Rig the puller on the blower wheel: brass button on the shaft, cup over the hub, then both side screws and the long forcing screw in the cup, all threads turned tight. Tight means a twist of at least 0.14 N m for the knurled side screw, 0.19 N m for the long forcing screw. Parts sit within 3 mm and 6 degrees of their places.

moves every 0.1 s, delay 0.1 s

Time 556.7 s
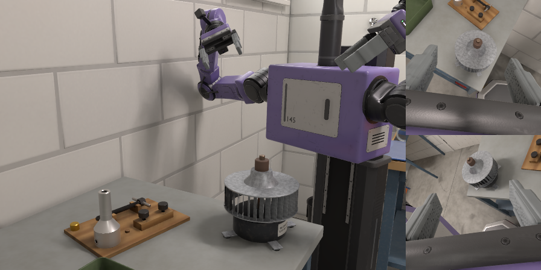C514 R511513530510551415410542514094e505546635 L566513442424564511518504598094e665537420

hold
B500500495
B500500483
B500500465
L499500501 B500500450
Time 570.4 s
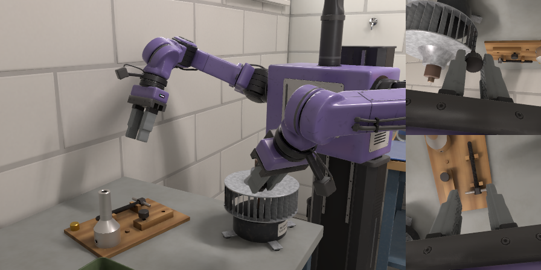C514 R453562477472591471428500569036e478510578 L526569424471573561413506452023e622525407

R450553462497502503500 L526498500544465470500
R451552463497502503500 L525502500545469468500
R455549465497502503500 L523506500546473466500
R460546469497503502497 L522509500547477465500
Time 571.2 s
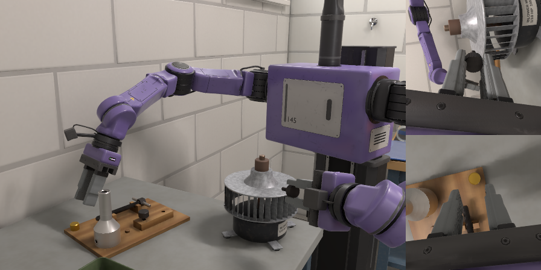C514 R426593456467589469431500573033e477529550 L541572424458517589495597478023e637536408

R498503498499500501500 L511509499528498478500
hold
hold
hold
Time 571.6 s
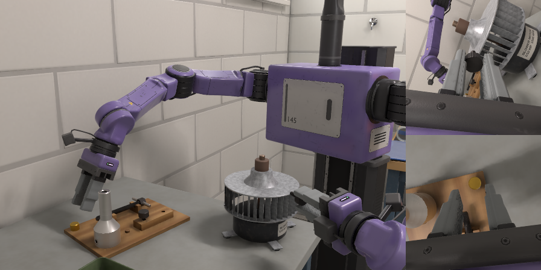C514 R425595455466588468431500573033e478531548 L545575423457500590519598509023e637539407

hold
R497506498
R494513496500501500500
R492518495
R492518494
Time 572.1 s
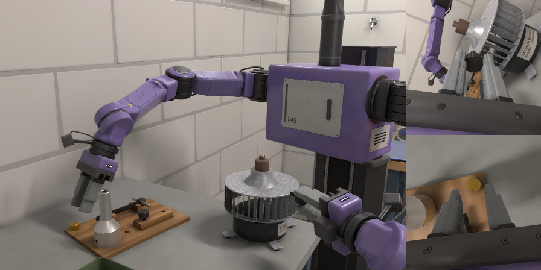C514 R424597455466588468432500573033e478533547 L545575424457500590519598509023e636540407

R493516495
R495514495
R496511496
R497508497
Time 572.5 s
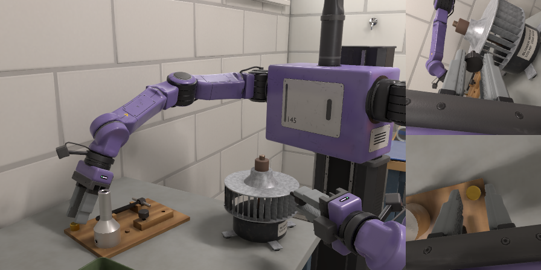C514 R422603453466588468432500573033e480537543 L545575423457500590519598509023e636540407

R498505498
hold
hold
hold
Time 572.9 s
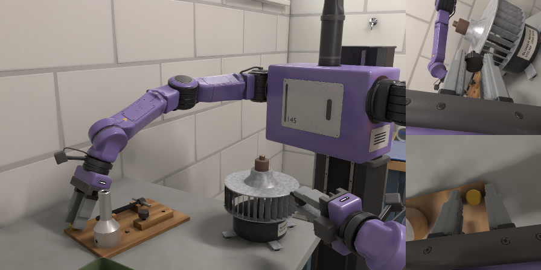C514 R421605452466588468432500573033e481539541 L545575423457500590519598509023e636540407

R500500500500500500467
hold
hold
hold
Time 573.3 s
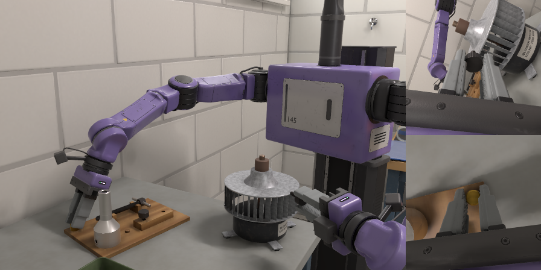C514 R421605452466588468432500573019e481539541 L545575423457500590519598509023e636540407

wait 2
R500488501
R502475501
R514464502499497500500
R530462504500495500500
R549464506500491500500
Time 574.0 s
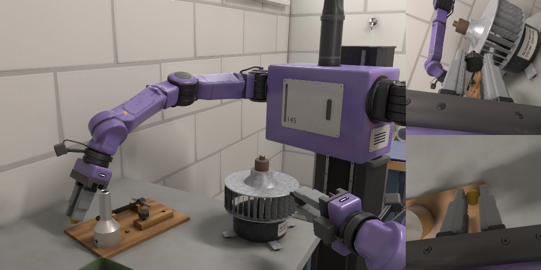C514 R422599452466588468432500573019e480535543 L545575423457500590519598509023e636540407

R563468507500489499500
R573470507500487499500
R576471508500487499500
R577472509501487499500
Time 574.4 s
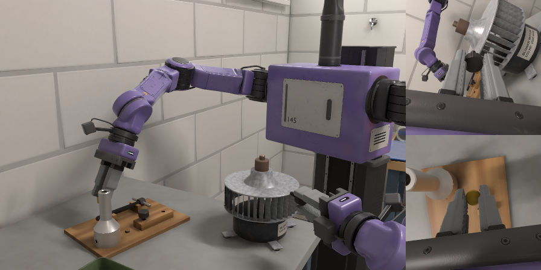C514 R441587454469588463424500565019e476524554 L545575423457500590519598509023e636540407

R577472509501487499500
R577472509501487499500
R577471508500486499500
R577471508500486500500
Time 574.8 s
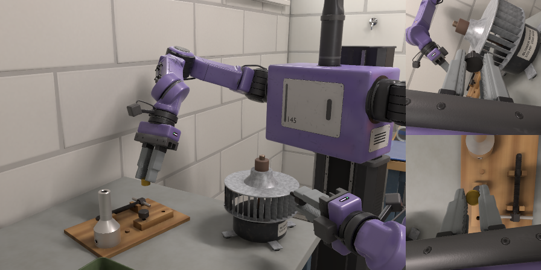C514 R466577457475588460415500552019e477516562 L545575423457500590519598509023e636540407

R577471508500486500500
R577472508501486500500e506484500
R577472508501487499500
R577472508501487499500
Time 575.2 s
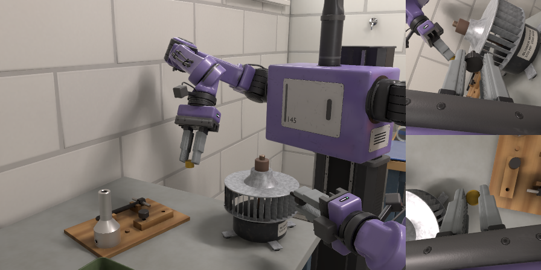C514 R492568459482588456408500538019e479510564 L545575423457500590519598509023e636540407

R576471508500487499500
R574474507500486500500
R568478503500487500500
R551489495500489500500
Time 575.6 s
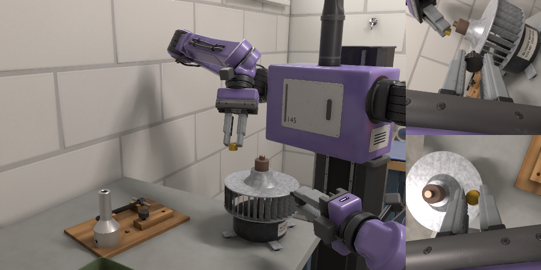C514 R517558462489588454403500524019e482504560 L545575423457500590519598509023e636540407

R531500487500492499500
R514505488
hold
R501501498
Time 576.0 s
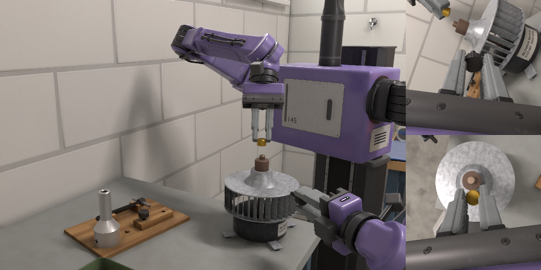C514 R531556459494588454401500514019e485502553 L545575423457500590519598509023e636540407

hold
hold
hold
R498502493500499501500
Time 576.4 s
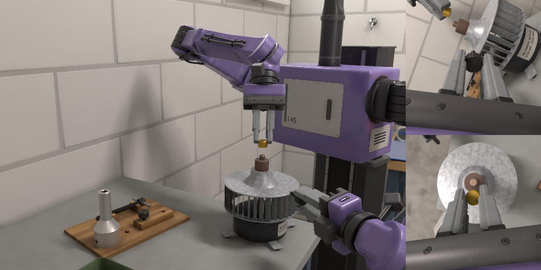C514 R531557459494588453401500513019e486502553 L545575424457500590519598509023e636540407

R497504487500498501500
R497507484500497501500
R498508486499498501500
R499509491
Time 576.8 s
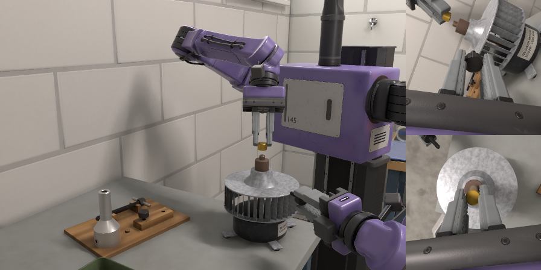C514 R530558456494588453401500512019e486503550 L545575424457500590519598509023e636540407

R499508497
R500508500
R500508500
R500506500
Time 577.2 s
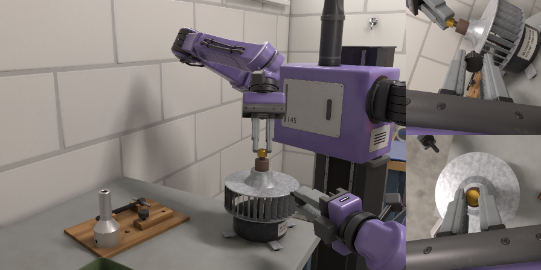C514 R530561453494588452401499511019e486504548 L545575423457500590519598509023e636540407

hold
hold
R500501500501500500515
hold
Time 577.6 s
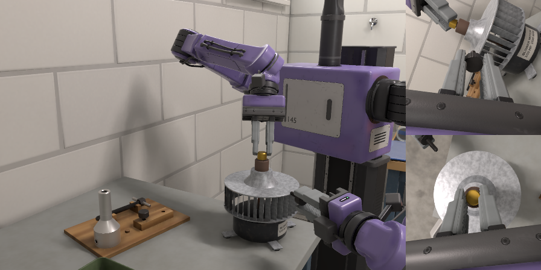C514 R530562453494588452401499511019e486505548 L545575423457500590519598509023e636540407

hold
hold
R500497501
R501488505
R499477508
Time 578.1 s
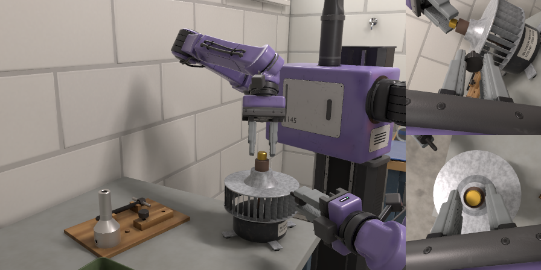C514 R530562453494588453401499511034e486504548 L545575423457500590519598509023e636540407

R491471509500501500500
R478473508500504500505
R458485501501508500500
R439498494501511499504
